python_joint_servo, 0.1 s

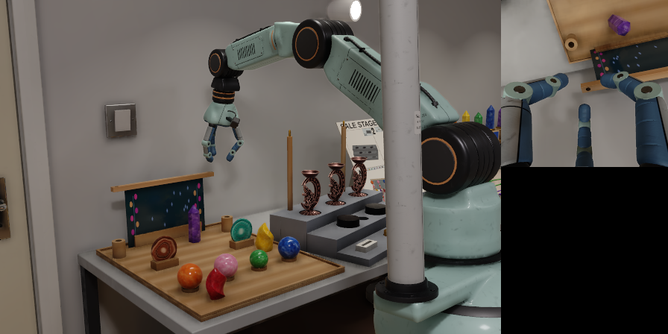R joints -1 47 51 1 67 -47, 701 12 231, 19 2 -98, 66 74 14, 48, tips 0 -32 147, 28 16 147, -28 16 146. Torso joints 319. Base. Camera -535 857 469, 78 -60 -18, -62 -79 -2
arm.servo_j([-0.012, 0.820, 0.884, 0.016, 1.176, -0.826])
arm.gripper.move(0.048)
arm.move_thumb(0.000, -0.032, 0.147)
arm.move_index(0.028, 0.016, 0.147)
arm.move_middle(-0.028, 0.016, 0.146)
torso.move(0.319)
base.move(0.000, 0.000, 0.000)

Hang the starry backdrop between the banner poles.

arm.servo_j([-0.089, 0.900, 0.759, -0.020, 1.193, -0.822])
arm.move_index(0.027, 0.016, 0.147)
